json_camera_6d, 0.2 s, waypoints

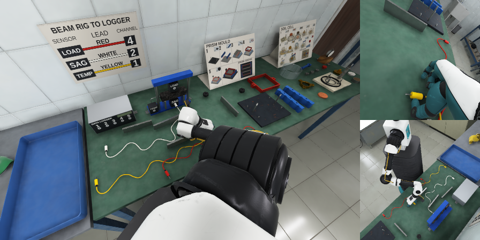R 131 66 842, -2 57 82, 98 -14 12, 34, tips 15 13 113, 15 79 114, 6 44 73, -10 41 66, -21 39 59. Base. Head -55 51. Camera 703, 0 -62 -78
{"arm": {"position": [0.131, 0.066, 0.842], "rotation": [-0.185, -0.811, 0.556, 0.983, -0.141, 0.121], "gripper": 0.034, "thumb": [0.015, 0.013, 0.113], "index": [0.015, 0.079, 0.114], "middle": [0.006, 0.044, 0.073], "ring": [-0.010, 0.041, 0.066], "little": [-0.021, 0.039, 0.059]}, "base": [0.000, 0.000, 0.000], "head": [-0.959, 0.891]}

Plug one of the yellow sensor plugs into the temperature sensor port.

{"arm": {"position": [0.138, 0.068, 0.845], "rotation": [-0.177, -0.818, 0.547, 0.984, -0.138, 0.111], "gripper": 0.000, "thumb": [0.018, 0.041, 0.105], "index": [0.019, 0.053, 0.104], "middle": [0.006, 0.044, 0.071], "ring": [-0.010, 0.041, 0.063], "little": [-0.021, 0.039, 0.057]}, "base": [0.000, 0.000, 0.000], "head": [-0.957, 0.891]}
